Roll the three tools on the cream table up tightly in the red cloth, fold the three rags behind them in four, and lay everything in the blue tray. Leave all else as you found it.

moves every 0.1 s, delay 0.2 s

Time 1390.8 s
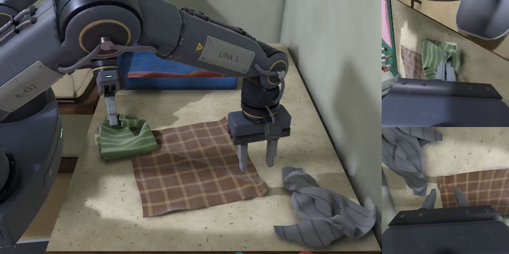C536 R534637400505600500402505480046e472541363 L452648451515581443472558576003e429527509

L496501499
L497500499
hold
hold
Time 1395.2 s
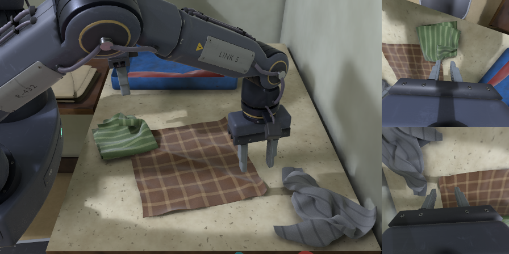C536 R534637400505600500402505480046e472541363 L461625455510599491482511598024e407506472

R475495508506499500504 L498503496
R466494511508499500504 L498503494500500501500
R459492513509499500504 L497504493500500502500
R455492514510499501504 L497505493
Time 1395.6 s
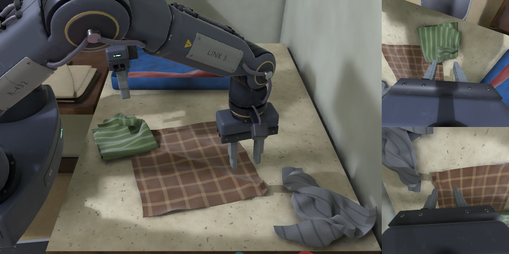C536 R525636403506600508402507480040e468536359 L461626453509599491481511598040e409506471

R455491515511499501500 L498506493500500502500
R455493515511499501493 L498506493499500502500e508502490
R456495516511499500500 L498505493e508502491
R456498516510498500500 L497505495499500501500e508502495
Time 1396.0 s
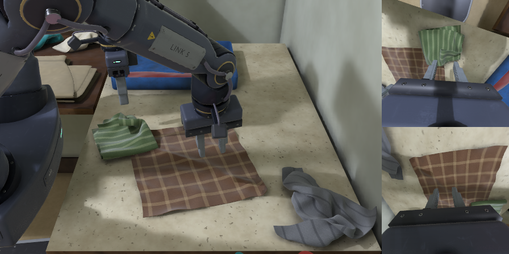C536 R507633409505597522403510480034e460528352 L460629450505599490481511598040e412507467

R458502517510498501493 L498505496499500502500
R459507518509497501500 L499506496499500502500
R461510518509497501493 L499505497498501502500
R460511519509497501500 L499505497
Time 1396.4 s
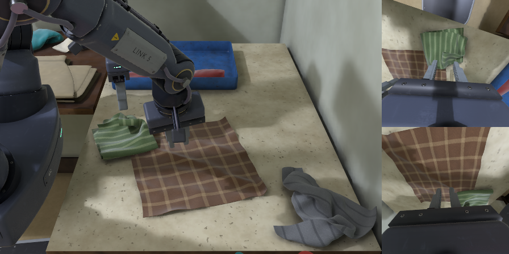C536 R490634416504593536403513479020e455525348 L460631448503599489481511597040e415508465

R460511519509497501495 L499505497498500501500
R462511518508497500500 L499505497498500501500
R465512517507497500497 L499505498498500502500
R473512515506498501500 L499504499
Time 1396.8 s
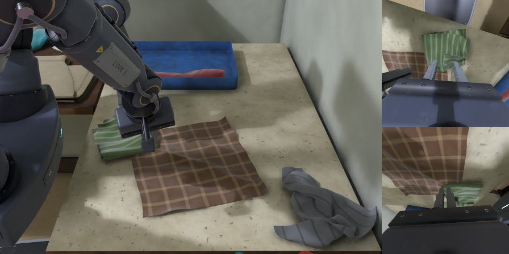C536 R474638424502588547404515476006e457526349 L459633447501599486481514597040e419509466

R481512512504498501500 L499503499
R488513509502499500500 L499502499
R494514508 L499502500
R497513507 L499502500
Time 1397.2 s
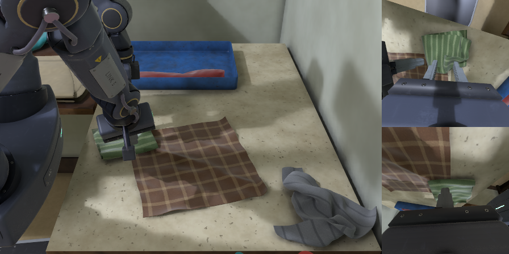C536 R466644429500585552405516475000e461529355 L459635446500599485481514597040e421509465

R498512505
R498509503 L499501500
R499506503
hold
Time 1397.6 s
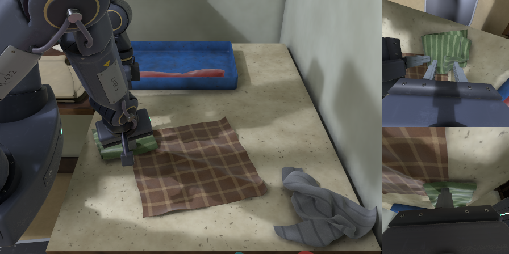C536 R465649431500585552404516475000e465532360 L459636446500599485481514597040e422510465

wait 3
R499500500
hold
hold
R499500500
hold
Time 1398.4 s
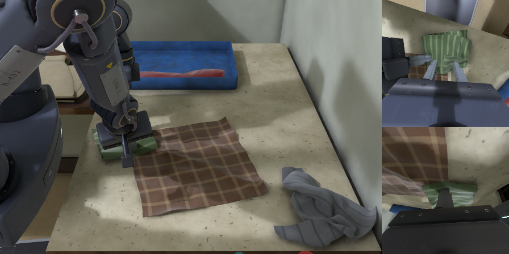C536 R465650432500585552405516475000e465532361 L459636446500599485481514597040e422510465

hold
R499500500
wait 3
R499500501
L499501500
L499502500
L499505499
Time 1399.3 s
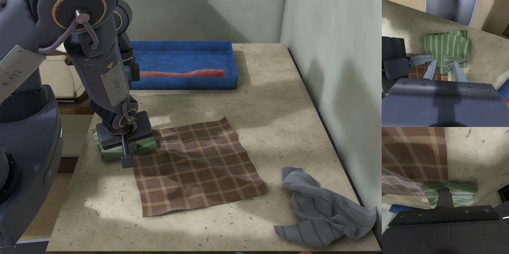C536 R465650432500585552405516475000e465533362 L459636446500599485481514597040e422510465

L499508499
R500500500 L499510500
L499511500
R499500500 L499510500499500500500
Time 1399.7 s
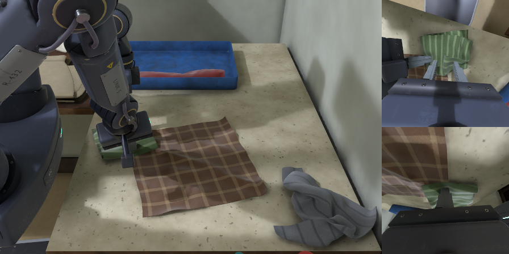C536 R465650432501585552405516475000e466533362 L459639446500599486481514597040e425511464

L499509500
R499500500 L499506500
R499500501 L499504499
hold
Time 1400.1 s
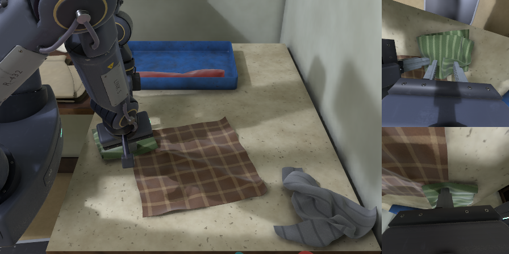C536 R465650432500585552405516475000e466533362 L459643446499599485481515597040e429513465

R499500500
hold
R499500500
hold
L499500500500500500497
R499500500
hold
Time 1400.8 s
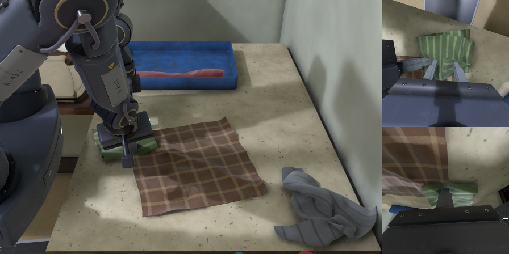C536 R465651433500585552405516475000e466533362 L459644446499599485481515597040e430514464

R499501500 L499499500500500499497
hold
L499499500500500500497
hold
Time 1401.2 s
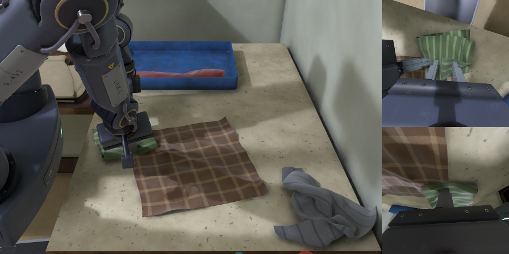C536 R465651433500585552405516475000e466533363 L459644446500599485481515597034e430514465

L500500500500500500497
hold
L499499500500500500497
R499500501 L499499500
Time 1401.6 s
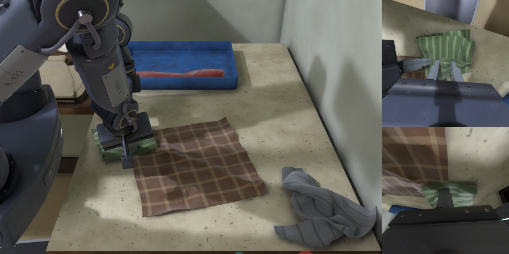C536 R465651433500585552405516475000e466533363 L459644446500599485481515597028e430514465

L499499500500500500497
hold
L499500500500500500497
hold
